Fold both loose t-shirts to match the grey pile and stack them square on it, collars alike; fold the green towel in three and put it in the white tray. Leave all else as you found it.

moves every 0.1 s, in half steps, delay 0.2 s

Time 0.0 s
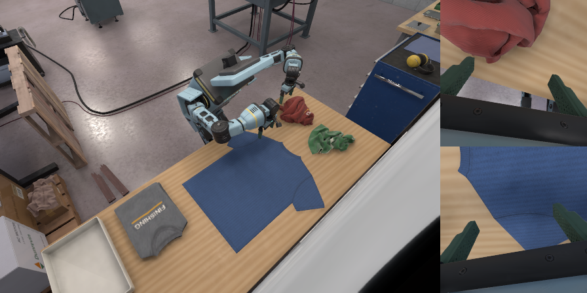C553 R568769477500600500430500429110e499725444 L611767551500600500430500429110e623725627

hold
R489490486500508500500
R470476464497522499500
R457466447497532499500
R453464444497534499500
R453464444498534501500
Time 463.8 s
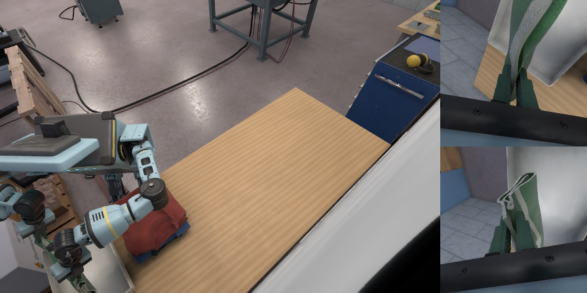C553 R312738315476590464557543570009e249681339 L359738278476590464557543570010e434699344

R497506499492522503500 L471508466492522503500e475510487
R497506499492520503500 L470506464491522501500
R496506500493520500500 L472504468493520500500
L483504480496512500500
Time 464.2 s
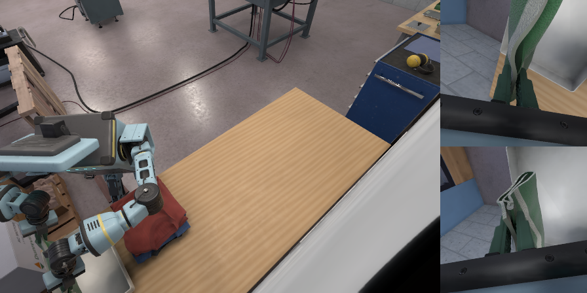C553 R311740315469588463566548558009e253681338 L353740271469588463566547558010e428702341

L495500492
R501498502498502501500
hold
R500500500
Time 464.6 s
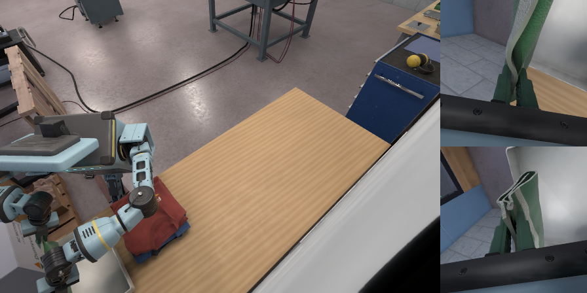C553 R311741315466586463571549551009e254680338 L349741266466587463571549551010e424704339

hold
hold
hold
hold
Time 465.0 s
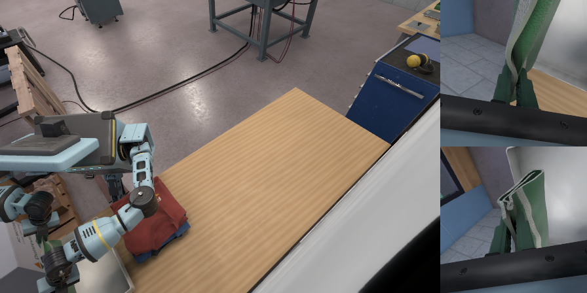C553 R311741315465586463571550550009e254680338 L349741266466586463571549551010e424704339

hold
hold
hold
hold
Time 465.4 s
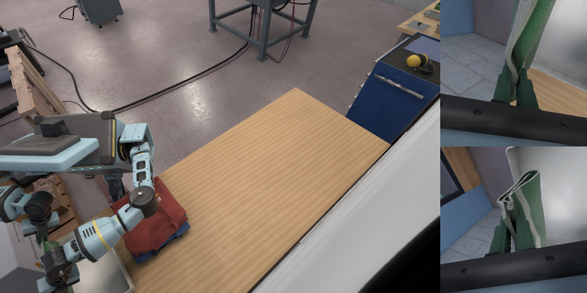C553 R311741315465586463571550550009e254680338 L349741266466587463571549551010e424704339

hold
hold
hold
hold
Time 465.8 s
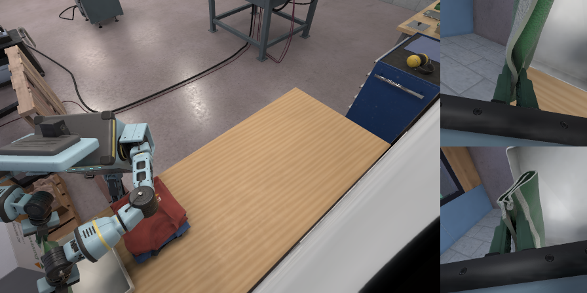C553 R311741315465586463571550550009e254680338 L349741266466587463571549551010e424704339

hold
hold
hold
hold
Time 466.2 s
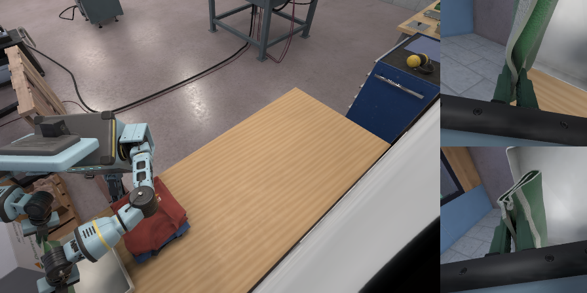C553 R311741315465586463571550550009e254680338 L349741266466587463571549551010e424704339

R492514495 L494512494498502501500
R485528488 L485526488
R481534486 L481534486497502502500
R481532486498500501500 L483532485
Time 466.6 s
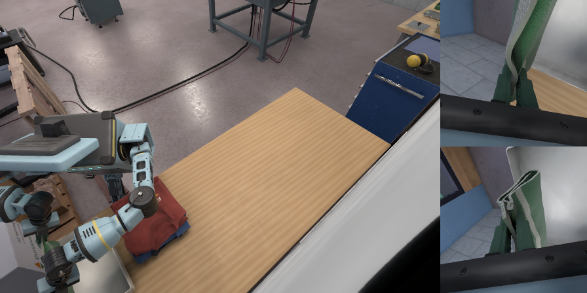C553 R311742314465586463571550550009e254681338 L349741266465586463571550550010e423704339

R484532486 L484532486
R484530486499502503500e493510497 L483532485498500501500
R481532486499502503500 L481532486497500502500
R483532487 L481532486
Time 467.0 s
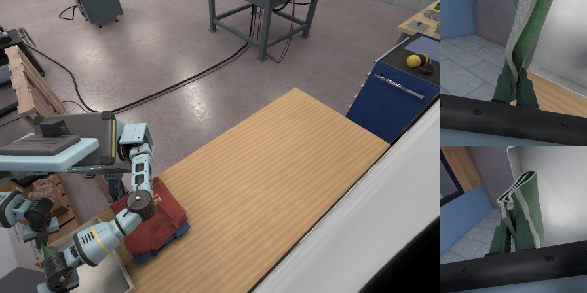C553 R307749311465586462570551550009e251685337 L345749263464586463570551550010e420709337

R483532487498500501500 L484530486
R484532486 L484532486497502502500e485514495
R490534492497502502500 L492534491
R497534499495502503500 L499534498495500503500
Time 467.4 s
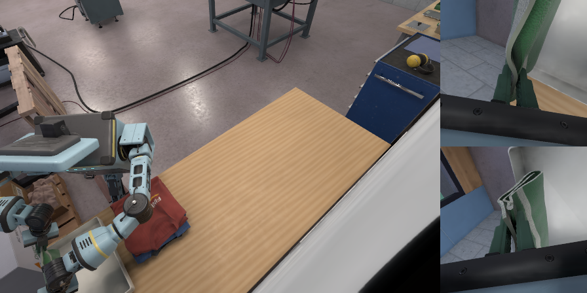C553 R303756308464585462570552550009e249688336 L341755260463585462570552549010e416713336

R502532503496500505500 L502534503495500503500
R505532504498500504500 L505534504496500505500
R510530508498500504500 L511530507
R516528514497502502500 L517528513497502502500
